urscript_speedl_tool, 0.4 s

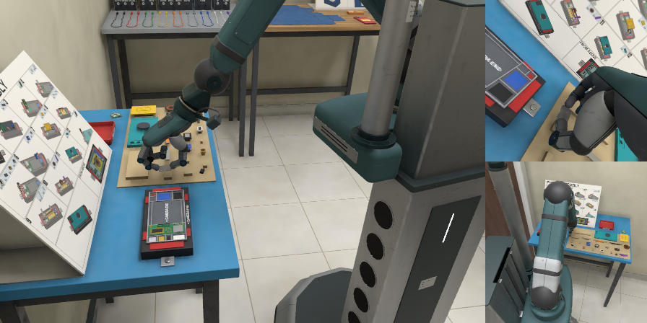R -162 506 777, 1 100 0, -98 1 -19, 12, tips 17 27 107, 17 64 109, 6 44 69. Base. Camera 542, 1 53 85, 100 -3 0

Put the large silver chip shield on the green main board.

speedl(in_tool([0.040, 0.120, -0.008, 0.00, 0.00, -0.06]), a=5)
rq_move(228)
set_thumb([0.000, 0.000, 0.000])
set_index([0.000, 0.000, 0.000])
set_middle([0.000, 0.000, 0.000])
set_base([0.000, 0.000, 0.000])
